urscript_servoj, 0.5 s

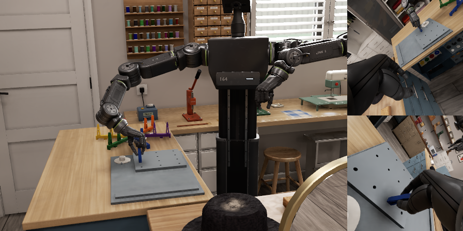R joints 59 67 -82 69 135 -75 -128, 458 -386 62, 19 19 -96, -31 94 12, 2, tips 13 28 104, 13 49 105, 5 37 62, -8 34 55, -18 33 49. L joints 106 57 -106 128 89 -46 10, 422 98 246, 0 0 -100, -47 88 0, 12, tips 13 -22 105, 12 -57 106, 6 -37 62, -9 -33 56, -18 -33 50. Torso joints 874. Base. Camera 1788 1 557, -95 -17 -24, -17 98 -4
servoj([1.0372, 1.1747, -1.4391, 1.1967, 2.3489, -1.3089, -2.2341]) # right
rq_move(249) # right
set_thumb([0.013, 0.028, 0.104]) # right
set_index([0.013, 0.049, 0.105]) # right
set_middle([0.005, 0.037, 0.062]) # right
set_ring([-0.008, 0.034, 0.055]) # right
set_little([-0.018, 0.033, 0.049]) # right
servoj([1.8550, 0.9875, -1.8579, 2.2315, 1.5500, -0.7996, 0.1819]) # left
rq_move(217) # left
set_thumb([0.013, -0.022, 0.105]) # left
set_index([0.012, -0.057, 0.106]) # left
set_middle([0.006, -0.037, 0.062]) # left
set_ring([-0.009, -0.033, 0.056]) # left
set_little([-0.018, -0.033, 0.050]) # left
set_torso([0.874])
set_base([0.000, 0.000, 0.0000])

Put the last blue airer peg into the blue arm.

servoj([1.0508, 1.3464, -1.4069, 1.4280, 2.3344, -1.2919, -2.1812]) # right
rq_move(255) # right
set_thumb([0.014, 0.040, 0.101]) # right
set_index([0.015, 0.038, 0.102]) # right
set_middle([0.005, 0.037, 0.056]) # right
set_ring([-0.008, 0.034, 0.051]) # right
set_little([-0.018, 0.033, 0.046]) # right
servoj([1.8557, 0.9883, -1.8578, 2.2338, 1.5486, -0.7998, 0.1841]) # left
rq_move(218) # left
set_little([-0.017, -0.033, 0.050]) # left
set_base([0.000, 0.000, -0.0005])
